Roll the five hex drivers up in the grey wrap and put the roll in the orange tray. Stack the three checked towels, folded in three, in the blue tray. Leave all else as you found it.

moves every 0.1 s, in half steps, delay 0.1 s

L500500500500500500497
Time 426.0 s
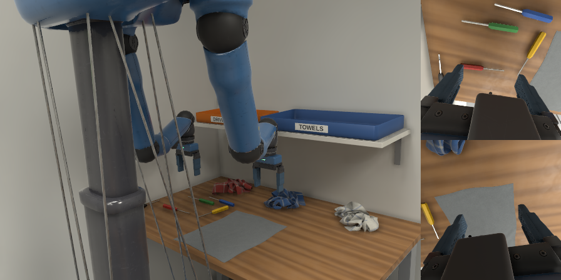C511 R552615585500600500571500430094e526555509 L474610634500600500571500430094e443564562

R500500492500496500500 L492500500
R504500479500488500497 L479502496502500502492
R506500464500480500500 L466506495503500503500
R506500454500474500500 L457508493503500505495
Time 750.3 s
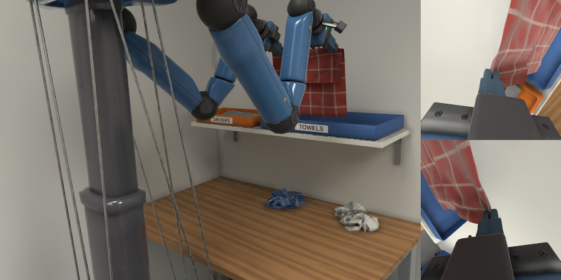C511 R605489563561549562534413535002e550535507 L568489599561550562465587465002e495530555

R479530478 L479530478
R492534493 L492534492
R511534514495500505500 L511534512495500505500
R529530530492500508500 L529530530492500508500
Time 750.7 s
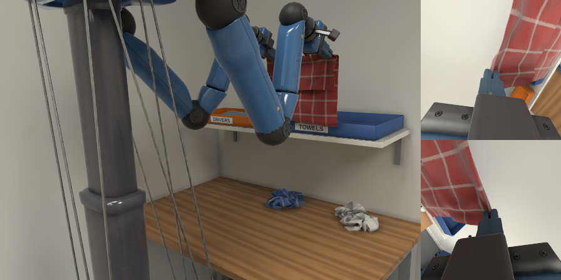C511 R599495558562548563533412534002e544541500 L563495593561548563466588466002e488536550

R542528542490500508500 L540530544490500508500
R545530547490500510500 L546530549490502508500
R543530546492500508500 L545530545492502508500
R540530540493500506500 L540530540493500508500
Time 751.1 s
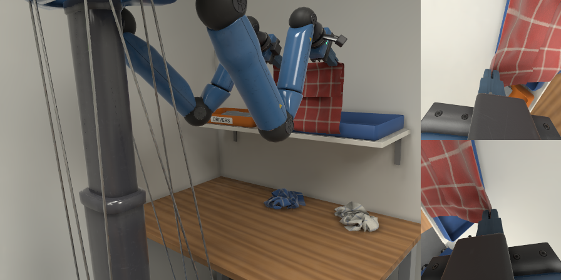C511 R608502566558556559540417540002e547538504 L571502602558556559461583460002e491533556

R537532539493500506500 L535532539493500506500
R535534537493500508500 L535532537493500506500
R535536537495500507500 L537534537493500506500
R537534539495500505500 L537536537493500506500
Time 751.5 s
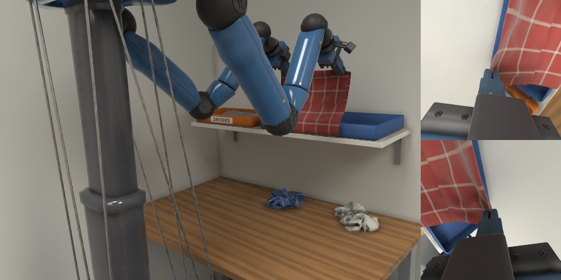C511 R617509575554563556544422545002e550535507 L580509611554563556456578455002e495529561

R537536539495500503500 L535538539495500505500
R535538537495500503500 L535538537497500503500
R532540534497500505500 L532538534497500503500
R530536532497500503500 L532536532497502503500
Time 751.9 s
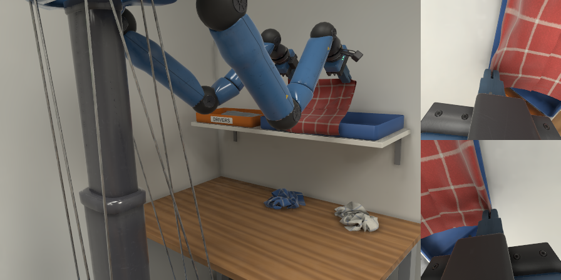C511 R625518584552567553547426548002e553532510 L589518619551567553453574452002e497525565

R530534532497500503500 L532534532497502503500
R530532532497500505500 L530532532497500503500
R531530530497500505500 L530530532495500505500
R529526530497500503500 L529528530
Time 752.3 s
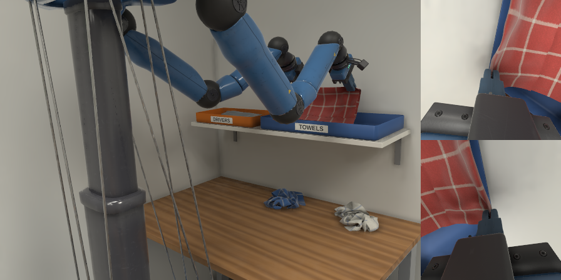C511 R633527592549571551550429550002e557526514 L597527628549571551451571449002e501518571

R529524530497500503500 L529522528497500503500
R526520527497500503500 L526520527497500503500
R519514520497500503500 L521514522497500503500
R513510513 L514510515
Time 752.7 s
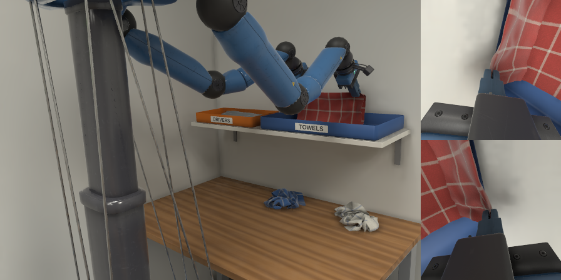C511 R639532598548573549551432552002e560522517 L603532634547573549449568448002e505512574

R506504507
hold
hold
L500498498
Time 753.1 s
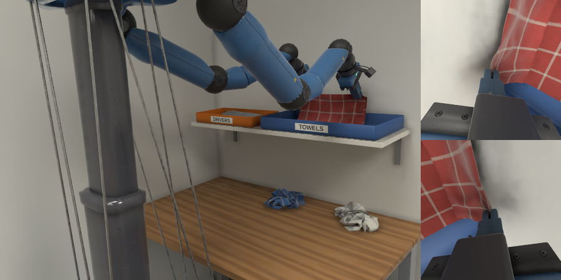C511 R641533600547574548552432553002e561519518 L605533636547574548448567447002e506509575

hold
hold
hold
R500500502 L500500500
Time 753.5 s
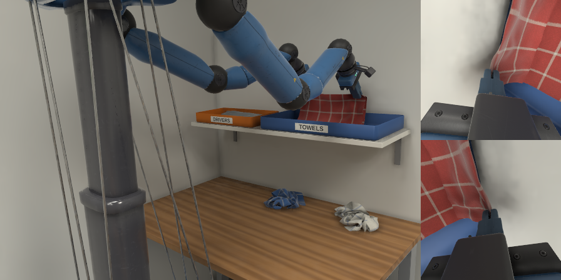C511 R641533600547574548552432553002e561519518 L605533635547574548448567447002e506509575

L500500502
hold
hold
R500500500
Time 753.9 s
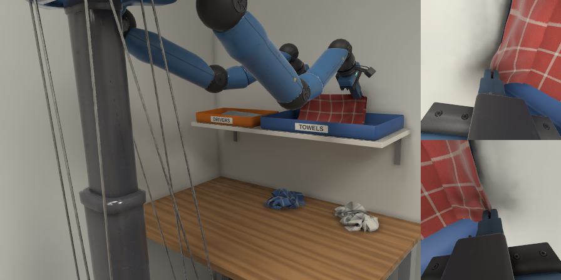C511 R641533601547574548552432553002e562519518 L605533636547574548448567447002e506508575

hold
R495500497498500500500 L495502495498500502500
R489504488 L487504488
R481510480498500502500 L481510480
R476516473 L476516473498500500500
R471520470498500502500 L471518470498500502500
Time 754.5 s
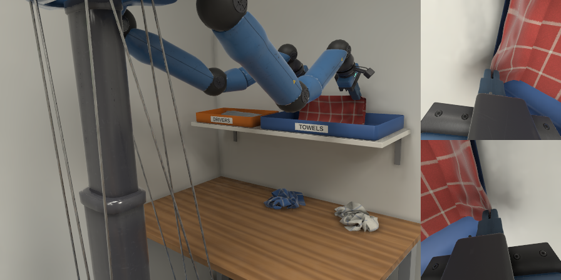C511 R639535598547575548552433553002e560521517 L603535634546575548448566447002e505512574

R471522470497500503500 L471522470497500503500
R471526470497500503500 L471526470497500503500
R471528470497500503500 L471528472497500505500
R471530472495500505500 L471530472495500505500
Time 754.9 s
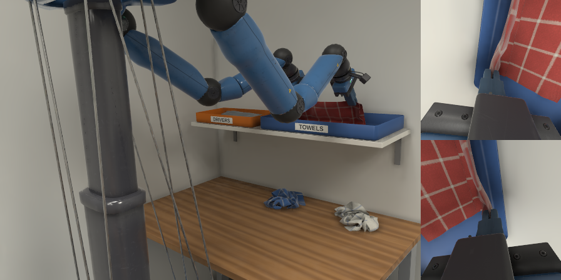C511 R633540592545576546553435554002e555529512 L596540627545576546447565445002e500520570

R471530472495500505500 L471530472495500503500
R471530472497500505500 L473530471497500503500
R473528471497500503500 L473528471497500505500
R476528473495500503500 L473528471497500505500
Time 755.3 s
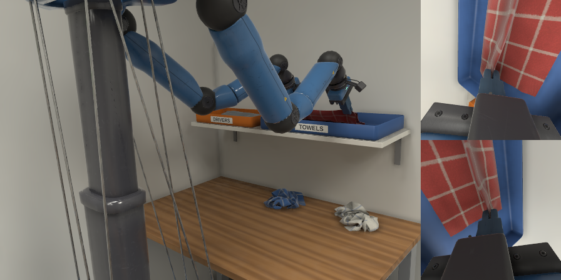C511 R626546585543579544555438556002e551535507 L590547621543579544445561444002e495527567

R476528475 L474528473497500503500
R479526478497500503500 L479526478497500503500
R482520483497500503500 L484520483497500503500
R490510490498500502500 L492510490
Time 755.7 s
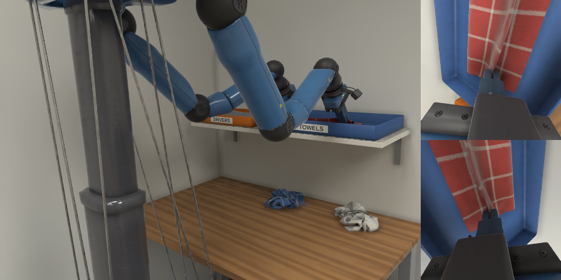C511 R621553580541581542557441558002e546539503 L584553615541581542443558442002e490532563

hold
L500500500
R500500500 L500500500
hold
R498500498 L498502498
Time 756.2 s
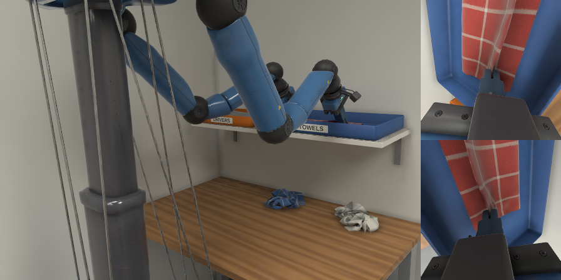C511 R620554578540582541557442558002e545540502 L583554614540582541443558442002e489533563

R495502495 L495504495
R492506493 L492504493
R492506493 L492506493
R494506493 L494506493
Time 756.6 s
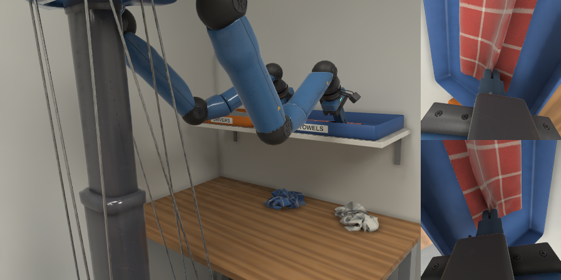C511 R619555578540582541557442558002e545541501 L582555613540582541443558442002e488534562

R494508493 L494506493
R494508493 L492508493
R495506495 L493508495
R495506495 L495506495
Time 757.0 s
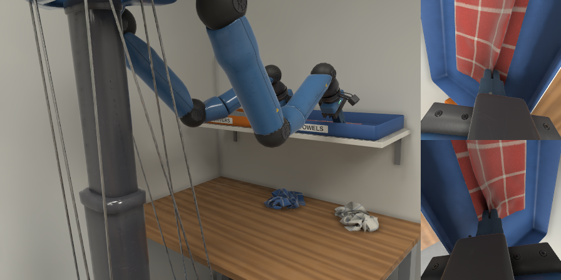C511 R617557576540582541557442558002e543542500 L581557611540582541443558442002e486535561

R495506495 L495506495
R495506495 L497506495
L498504498
hold
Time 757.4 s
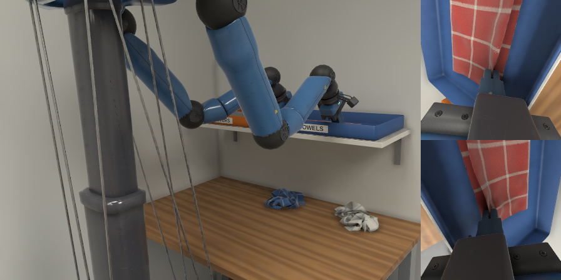C511 R616558575540582541557442558002e542543498 L580558610540582541443558442002e485536561

R500500500
hold
R500500500500500500512 L500498500500500500512
R500498500
R500496500500500500513 L500496500500500500513
R500494500 L500494498
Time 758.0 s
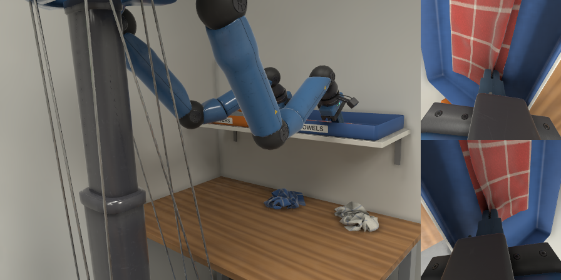C511 R616559575540582541557442558002e542543498 L580558611540582541443558442002e485537561

R497490497498500500500 L497490497498500502500
R492478492498500502500 L492480492
R487468487498500502504 L487468487498500500504
R481458480 L480458482
